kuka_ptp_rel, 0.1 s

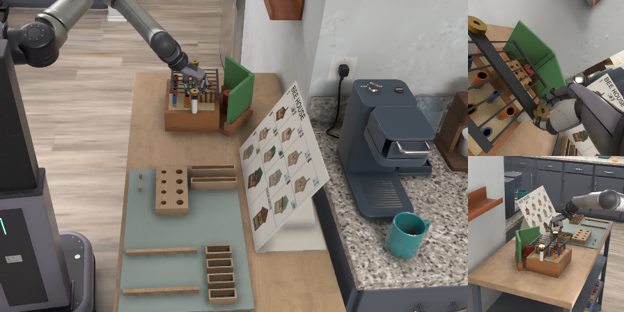R joints 112 30 -88 118 116 -52 -73, 82 -604 976, 1 1 -100, -3 -100 -1, 19, tips 11 24 104, 20 56 105, 5 55 105, -8 36 47. Torso joints 796. Base. Camera -1289 -402 1897, 74 -19 -65, -19 -98 6

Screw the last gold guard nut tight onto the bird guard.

PTP_REL {A1 -0.18, A2 -1.36, A3 0.94, A4 -1.49, A5 -9.95, A6 4.45, A7 16.52}
GRIP(4.7)
